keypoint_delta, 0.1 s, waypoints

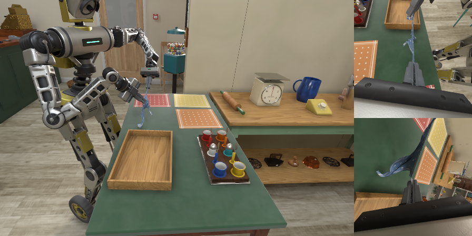R -155 384 913, 59 70 40, 45 -70 56, 2. L -158 380 1124, -6 71 -70, -98 10 19, 2. Base. Camera 543, 2 46 89, 100 -4 0

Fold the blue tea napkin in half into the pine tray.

R470529498504494502499501497 L468528498507500499498502503 B500500500
